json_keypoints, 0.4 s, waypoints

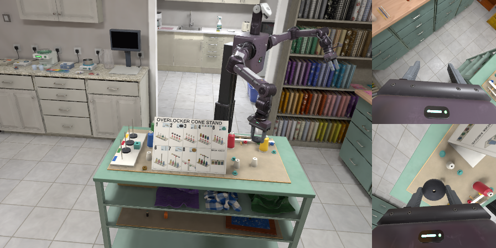R 401 -653 1046, 0 0 -100, -96 27 0, 58. L 605 296 1280, 56 -14 -82, -26 -97 0, 71. Base. Camera 784 -1983 1808, -48 74 -46, 83 56 4
{"right": {"points": [400.9, -653.3, 1165.9, 438.7, -663.9, 1046.0, 363.6, -642.8, 1045.8]}, "left": {"points": [538.0, 313.1, 1378.0, 592.9, 251.6, 1279.6, 616.2, 340.0, 1279.8]}, "base": [0.0, 0.0, 0.000]}

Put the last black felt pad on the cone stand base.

{"right": {"points": [402.7, -650.8, 1167.4, 439.7, -661.1, 1047.5, 366.0, -640.5, 1047.4]}, "left": {"points": [540.5, 316.8, 1376.9, 595.1, 254.8, 1278.6, 618.7, 343.1, 1278.4]}, "base": [-15.8, -10.9, -0.008]}
